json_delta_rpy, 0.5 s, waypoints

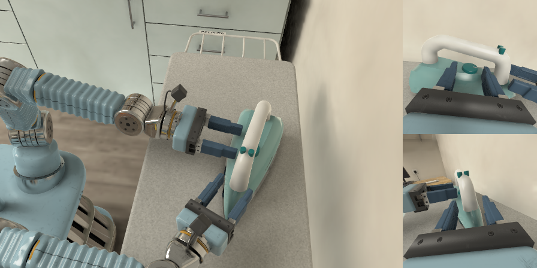R 699 -110 963, 48 88 0, 88 -48 5, 54. L 694 3 972, 99 -14 -8, -14 -99 -1, 54. Camera 661 -471 1574, -5 63 -78, 99 11 2

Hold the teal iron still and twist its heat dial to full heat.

{"right": {"position": {"x": 16.6, "y": 30.4, "z": -1.1}, "rotation": {"roll": 0.0, "pitch": 0.1, "yaw": -0.5}, "grip": 0.52}, "left": {"position": {"x": 39.7, "y": -4.7, "z": -2.1}, "rotation": {"roll": -0.1, "pitch": -0.2, "yaw": 2.3}, "grip": 0.52}}
